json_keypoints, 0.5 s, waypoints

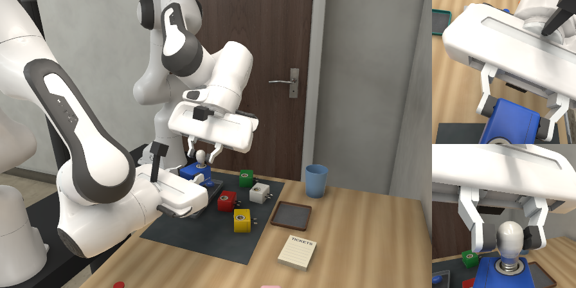R 509 -169 227, 26 96 8, 97 -26 1, 45. L 523 -132 263, -6 -65 -75, -98 -10 16, 30. Camera 895 -734 577, -45 81 -38, 88 47 -3
{"right": {"points": [478.1, -284.3, 217.4, 477.5, -160.4, 226.7, 540.1, -177.0, 227.1]}, "left": {"points": [529.3, -53.7, 353.9, 498.1, -134.8, 267.4, 547.1, -129.7, 259.4]}}

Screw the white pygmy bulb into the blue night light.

{"right": {"points": [478.3, -284.4, 217.4, 482.6, -161.7, 226.7, 535.5, -175.8, 227.0]}, "left": {"points": [524.4, -105.5, 381.5, 500.7, -145.6, 268.0, 544.1, -121.8, 261.6]}}
